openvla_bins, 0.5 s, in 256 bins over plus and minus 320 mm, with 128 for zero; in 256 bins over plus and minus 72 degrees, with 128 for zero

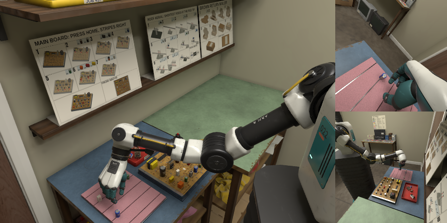R -173 296 861, -1 85 52, -39 47 -79, 13, tips 15 27 124, 15 66 125, 7 44 74, -10 40 66, -21 39 60. Base. Camera 735, 1 -86 -52

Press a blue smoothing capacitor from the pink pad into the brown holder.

129 136 117 129 111 118 35 128 128 128 128 128 128 128 128 128 128 128 128 128 128 128 128 128 128
